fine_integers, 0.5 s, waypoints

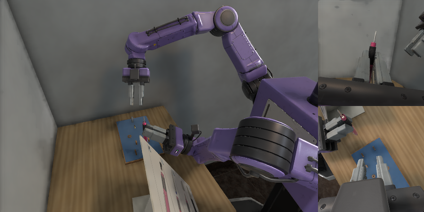R 559 -213 210, 8 53 -85, 99 -16 0, 24. L 526 -95 172, 90 -14 42, -15 -99 0, 12. Base. Camera 536 384 585, -9 -83 -55, -99 11 -1
55900,-21349,20996,-20627,-17604,-5934,2421,52645,-9513,17168,16211,-1252,25378,1201,0,0,0

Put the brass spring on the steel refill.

57887,-30595,6592,-23853,-20474,5,2421,52653,-9517,17172,16208,-1258,25378,46,24,1,1
